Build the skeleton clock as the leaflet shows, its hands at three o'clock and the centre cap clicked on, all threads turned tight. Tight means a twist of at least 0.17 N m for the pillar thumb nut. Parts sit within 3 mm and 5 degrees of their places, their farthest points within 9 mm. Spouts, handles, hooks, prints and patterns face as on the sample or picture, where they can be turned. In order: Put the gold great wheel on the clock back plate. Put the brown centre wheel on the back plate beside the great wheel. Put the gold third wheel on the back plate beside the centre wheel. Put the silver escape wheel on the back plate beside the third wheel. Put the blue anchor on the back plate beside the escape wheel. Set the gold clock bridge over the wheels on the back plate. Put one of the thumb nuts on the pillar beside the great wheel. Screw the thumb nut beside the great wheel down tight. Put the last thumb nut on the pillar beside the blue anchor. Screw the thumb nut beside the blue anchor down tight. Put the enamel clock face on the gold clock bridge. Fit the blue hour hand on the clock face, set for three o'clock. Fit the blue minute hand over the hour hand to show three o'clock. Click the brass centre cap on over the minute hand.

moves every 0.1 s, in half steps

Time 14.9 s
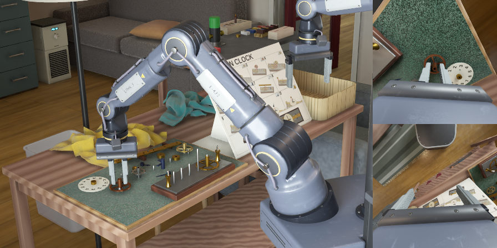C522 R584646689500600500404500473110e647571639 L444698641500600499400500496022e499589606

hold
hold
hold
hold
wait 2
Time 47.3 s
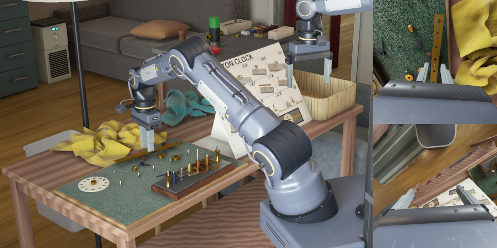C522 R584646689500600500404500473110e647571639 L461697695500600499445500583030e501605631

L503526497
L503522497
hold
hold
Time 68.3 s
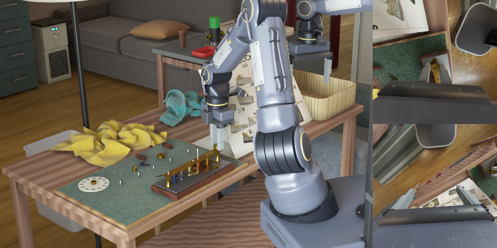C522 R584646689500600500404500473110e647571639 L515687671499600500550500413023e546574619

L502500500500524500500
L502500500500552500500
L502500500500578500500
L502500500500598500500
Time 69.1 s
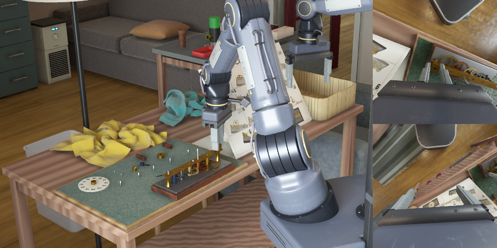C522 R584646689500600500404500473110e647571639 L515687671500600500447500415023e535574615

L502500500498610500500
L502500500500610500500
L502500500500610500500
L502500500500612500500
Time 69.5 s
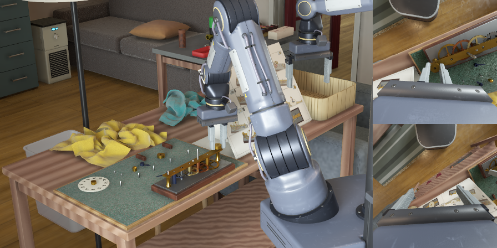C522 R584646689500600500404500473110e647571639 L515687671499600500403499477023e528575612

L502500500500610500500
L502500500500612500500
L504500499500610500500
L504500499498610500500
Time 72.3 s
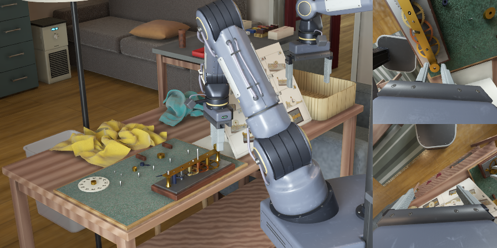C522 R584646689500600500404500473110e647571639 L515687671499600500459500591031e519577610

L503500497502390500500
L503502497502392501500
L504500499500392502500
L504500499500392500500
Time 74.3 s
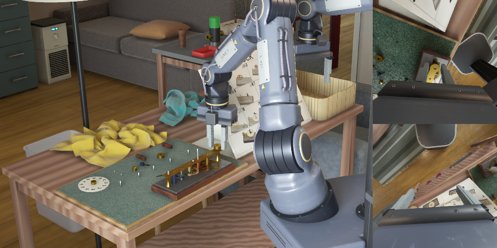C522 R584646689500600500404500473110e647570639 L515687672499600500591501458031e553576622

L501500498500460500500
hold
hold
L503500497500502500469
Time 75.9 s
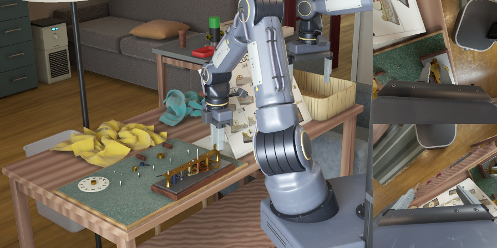C522 R584646689500600500404500473110e647570639 L515687671499600500531500405023e544574618

L502500500498610500500
L502500500498610500500
L502500500498610500500
L502500500498610500500
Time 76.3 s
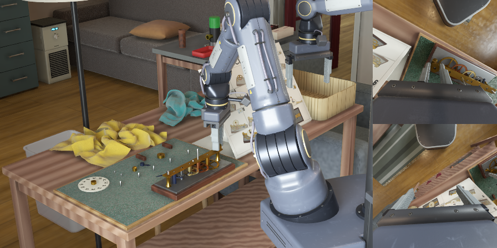C522 R584646689500600500404500473110e647570639 L515687671500600500455500411023e536574615

L502500500498608500500
L502500500498610500500
L502500500498610500500
L502500500500610502500
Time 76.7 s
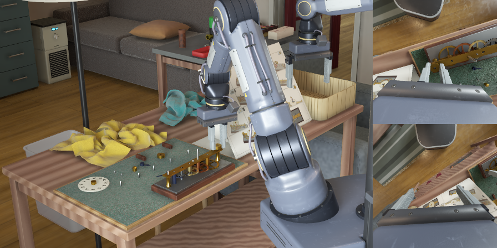C522 R584646689500600500404500473110e647570639 L515687671500600499405500468023e529575613

L502500500500610502500
L502500500500608500500
L502500500500610500500
L504500499500608500500
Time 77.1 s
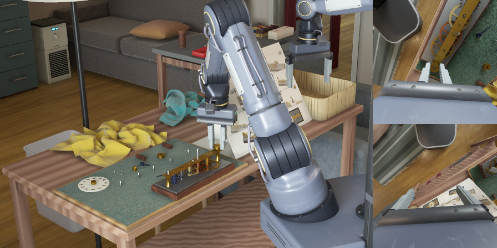C522 R584646689500600500404500473110e647570639 L515687671500600500406500534023e523576611

L504500499500610500500
L504502499500610500500
L504502499498610500500
L504502499498610500500
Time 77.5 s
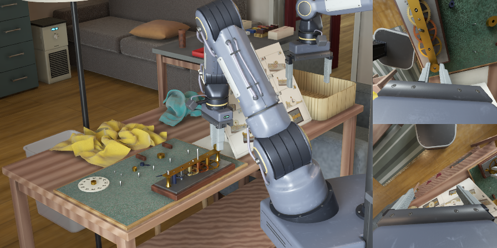C522 R584646689500600500404500473110e647570639 L515687671499600500457500590023e518577609

L504502499498610500500
L504502499498608500500e478516509
L504502499498610500500
L504502499498610500500
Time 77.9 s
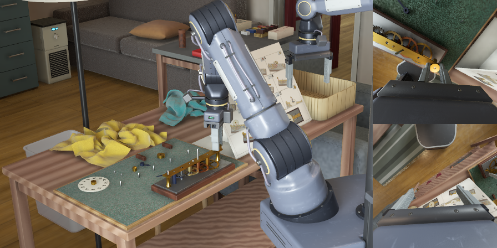C522 R584646689500600500404500473110e647571639 L515687671500600501542500591023e515579608

L504502499498606500500
L504502499498590500500
L503502497498570500510
L503502497499540502508
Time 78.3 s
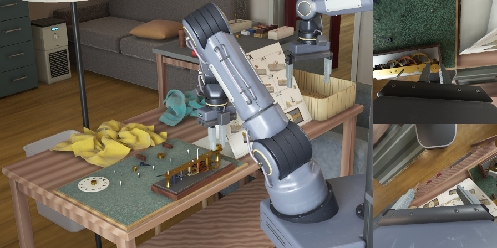C522 R584646689500600500404500473110e647571639 L515687671500600500585500552023e511580607

hold
hold
hold
hold
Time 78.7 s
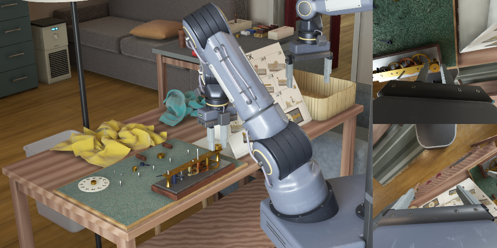C522 R584646689500600500404500473110e647571639 L515687671499600500586501550031e511581608

L502500500500496500500
L502500500500476500500
L504500499500450500500
L504500499500422502500
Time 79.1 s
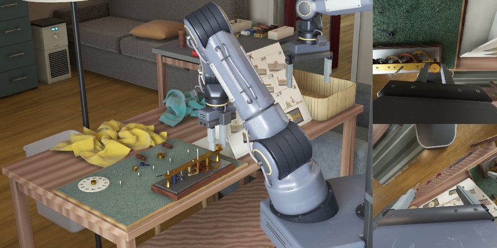C522 R584646689500600500404500473110e647571639 L515687671500600500577501564031e512580608

L504500499502402501500
L503500497502392501500
L503500497500390500500
L504500499500390500500
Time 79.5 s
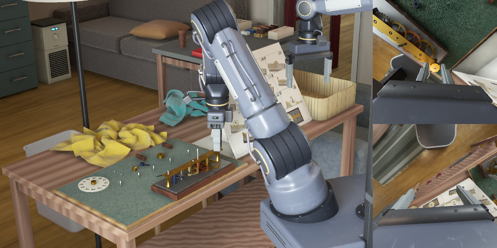C522 R584646689500600500404500473110e647571639 L515687671499600500505500600031e516578609

L502502500500392500500
L501502498500390502500
L503500497500390502500
L504500499502390501500
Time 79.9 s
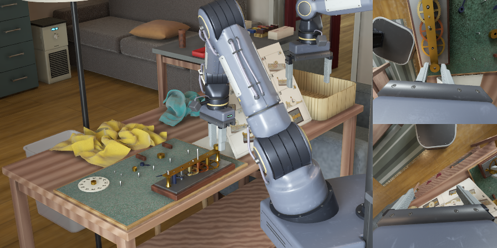C522 R584646689500600500404500473110e647571639 L515687671499600500434500575031e520577610

L504500499502392500500
L503502497502390500500
L503500497500392500500
L503500497500390500500e524502525
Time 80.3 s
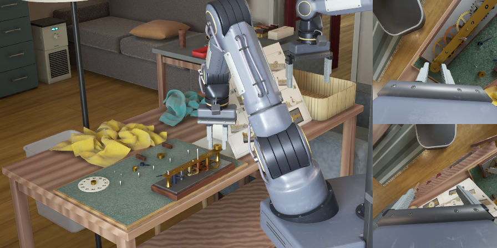C522 R584646689500600500404500473110e647571639 L515687671500600500400500507031e524575611

L502500500500388500500
L502500500500392502500
L504500499500392502500
L504500499502390501500
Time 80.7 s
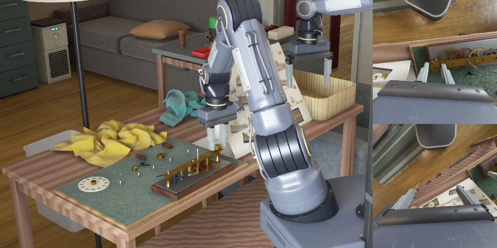C522 R584646689500600500404500473110e647571639 L515687671499600500424499435031e531574614

L503500497502390500500
L503502497500390500500
L503502497500388500500
L504500499500390502500
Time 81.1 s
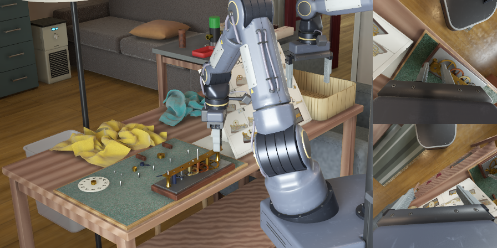C522 R584646689500600500404500473110e647571639 L515687671499600500493500400031e538574616

L501500498500392502500
L503500497502392500500
L503500497502392500500
L504500499500390502500
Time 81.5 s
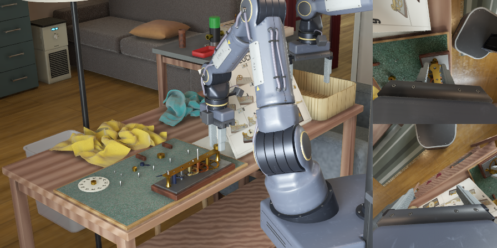C522 R584646689500600500404500473110e647571639 L515687671500600500556500417031e545574619

L504500499500392502500
L504500499500408502500
L501500498502432500500
L501500498500464500500
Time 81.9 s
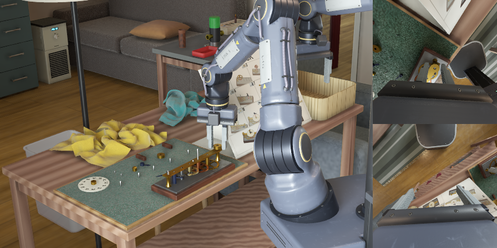C522 R584646689500600500404500473110e647571639 L515687672500600500596500472031e554576623

L501500498500486500500
hold
L503500497500500500469
hold
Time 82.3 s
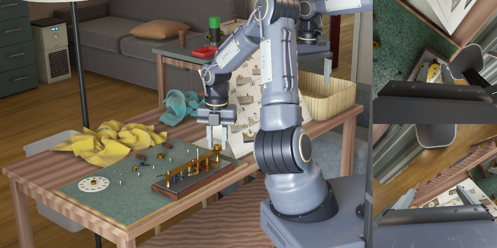C522 R584646689500600500404500473110e647571639 L515687671500600500597500475031e554576623

hold
hold
hold
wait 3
L504500499500524502500
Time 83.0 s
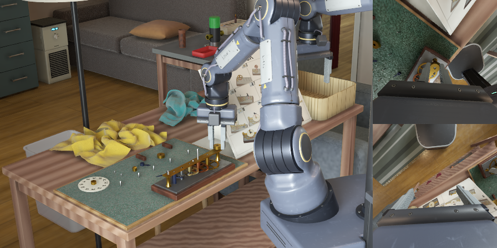C522 R584646689500600500404500473110e647571639 L515687671500600500596500473023e554576623

L504500499500552502500
L504500499500580500500
L504500499500598500500
L502502500500606500500
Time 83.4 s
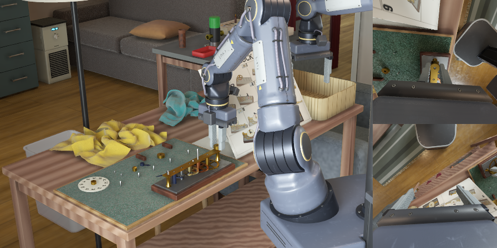C522 R584646689500600500404500473110e647571639 L515687671499600500572500431022e548575620

L502502500500608500500
L502502500500608500500
L502502500498608500500
L502502500498606500500
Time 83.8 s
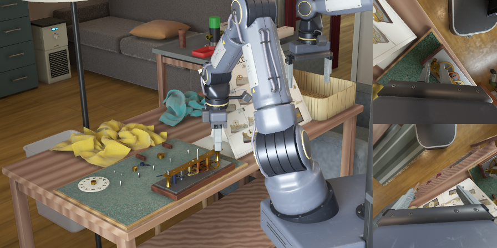C522 R584646689500600500404500473110e647571639 L515687671499600500504500400022e540574617

L502502500498608500500
L502502500498608500500
L502502500498610500500
L502502500498610500500
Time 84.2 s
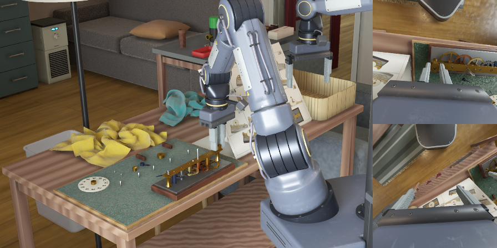C522 R584646689500600500404500473110e647571639 L515687671499600500426500432022e532574614

L502502500498606500500
L504502499498608500500
L504502499500606500500
L504502499500608500500
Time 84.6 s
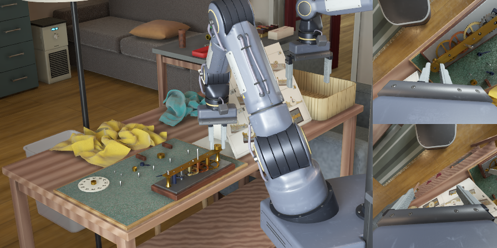C522 R584646689500600500404500473110e647571639 L515687671499600500400499503022e526575612

L504502499500608500500
L504502499500608500500
L504502499498608500500
L504502499498608500500
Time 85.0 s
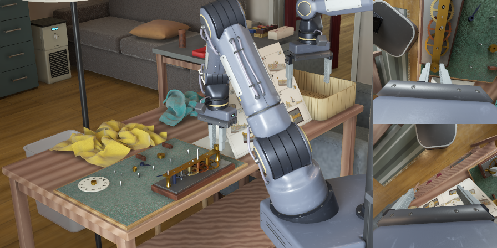C522 R584646689500600500404500473110e647571639 L515687671499600500424499565022e521577610

L504502499498608500500
L504502499498608499500
L504502499498604499500e478516509
L504502499498590500500
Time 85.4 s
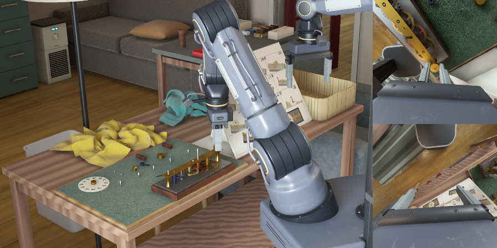C522 R584646689500600500404500473110e647571639 L515687671499600500498500600022e517578609

L504502499498570500500
L504502499498552500500
L504502499498540500500
L504502499498530500500
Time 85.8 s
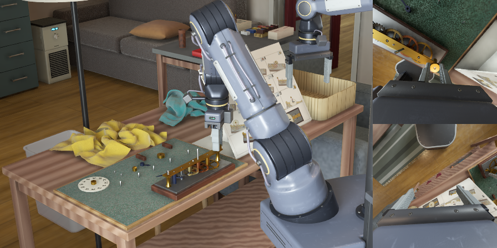C522 R584646689500600500404500473110e647571639 L515687671499600500532500595022e515579608

L504502499498522500500
L504502499498514500500
L504502499498510500500
hold
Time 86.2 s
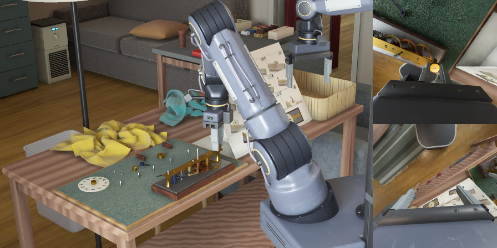C522 R584646689500600500404500473110e647571639 L515687671499600500540500592022e514579608

L504502499498506500500
L504502499498506500500
L504502499498506500500
hold
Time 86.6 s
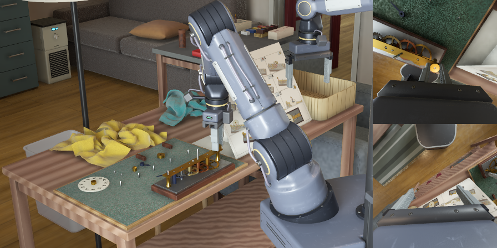C522 R584646689500600500404500473110e647571639 L515687671500600500542500591022e514579608

hold
L504502499498502500510
L504502499500502500509
hold
hold
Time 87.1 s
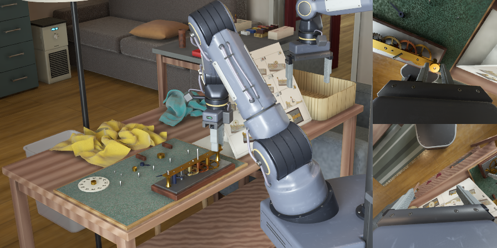C522 R584646689500600500404500473110e647571639 L515687672500600500543500590029e514579608

L503502497
hold
L503498497
L503490497
L502480500500498500503
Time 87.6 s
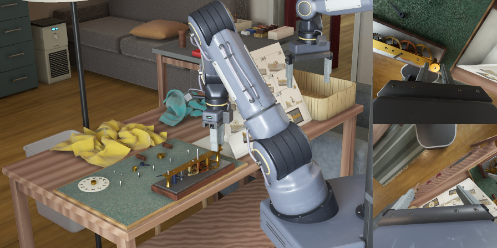C522 R584646689500600500404500473110e647571639 L515686671500600500543500590031e514579608

L495472503500490500500
L483470508500480502500
L462478515500460502500
L446488523500442500500
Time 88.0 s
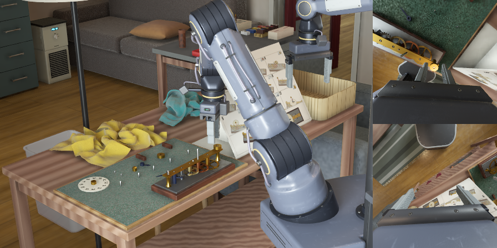C522 R584646689500600500404500473110e647571639 L511681673499600501529500596034e515578606

L435500528500430500500
L431508531500426500500
L429512531500424500500
L431514531500426500500
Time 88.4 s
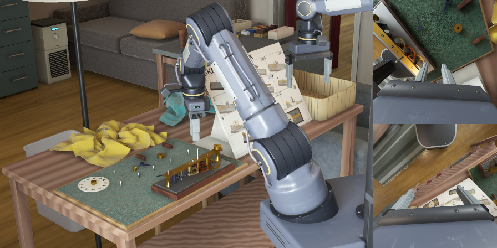C522 R584646689500600500404500473110e647571639 L497681680500600500479500598034e513582612

L429516531500424502500
L431516531500426502500
L429518531500426502500
L431522529500426500500
